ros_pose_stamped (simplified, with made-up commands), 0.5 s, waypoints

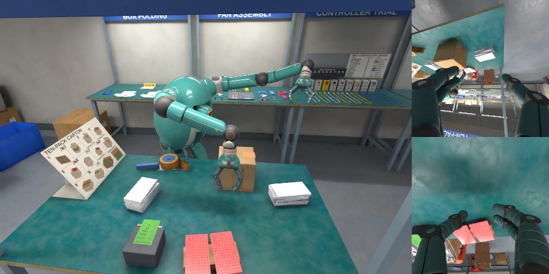R 609 -373 144, 13 -21 -97, 84 54 0, 45, tips 0 -32 146, 12 30 146, -12 30 147. L 651 260 375, 18 -68 -71, 97 25 0, 76, tips 0 47 146, 12 -46 146, -12 -46 147. Base. Camera 1011 -981 765, -58 67 -46, 76 65 -1
right_pose: {position: {x: 0.6091, y: -0.3727, z: 0.1437}, orientation: {x: 0.475, y: 0.871, z: -0.062, w: 0.109}}
right_gripper: {position: 0.0445}
right_thumb: {thumb_x: 0.0000, thumb_y: -0.0316, thumb_z: 0.1458}
right_index: {index_x: 0.0115, index_y: 0.0297, index_z: 0.1462}
right_middle: {middle_x: -0.0115, middle_y: 0.0303, middle_z: 0.1467}
left_pose: {position: {x: 0.6511, y: 0.2600, z: 0.3749}, orientation: {x: 0.566, y: 0.732, z: -0.233, w: 0.300}}
left_gripper: {position: 0.0759}
left_thumb: {thumb_x: 0.0000, thumb_y: 0.0473, thumb_z: 0.1455}
left_index: {index_x: 0.0115, index_y: -0.0457, index_z: 0.1465}
left_middle: {middle_x: -0.0115, middle_y: -0.0456, middle_z: 0.1467}
base: {forward: 0.0000, left: 0.0000, turn_left: 0.000}

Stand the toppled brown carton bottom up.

right_pose: {position: {x: 0.6086, y: -0.3728, z: 0.1439}, orientation: {x: 0.475, y: 0.871, z: -0.061, w: 0.110}}
right_gripper: {position: 0.0449}
right_thumb: {thumb_x: 0.0000, thumb_y: -0.0317, thumb_z: 0.1458}
right_index: {index_x: 0.0115, index_y: 0.0301, index_z: 0.1462}
right_middle: {middle_x: -0.0115, middle_y: 0.0304, middle_z: 0.1466}
left_pose: {position: {x: 0.6506, y: 0.2602, z: 0.3751}, orientation: {x: 0.566, y: 0.732, z: -0.232, w: 0.299}}
left_gripper: {position: 0.0765}
left_thumb: {thumb_x: 0.0000, thumb_y: 0.0476, thumb_z: 0.1455}
left_index: {index_x: 0.0115, index_y: -0.0461, index_z: 0.1465}
left_middle: {middle_x: -0.0115, middle_y: -0.0460, middle_z: 0.1467}
base: {forward: -0.0002, left: -0.0522, turn_left: 0.147}
